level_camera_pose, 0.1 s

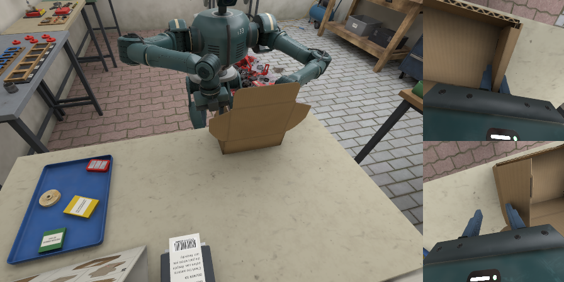R 8 497 568, 7 100 1, 98 -7 20, 52. L 267 595 624, 0 100 -1, 98 0 22, 9. Base. Camera 618, 1 73 68, 100 -1 0
R502624392507600501598493520052 L567649406500600499598500522009 B500500500

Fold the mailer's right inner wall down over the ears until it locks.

R509628393502600500598498521052 L566650406500600500598500521007
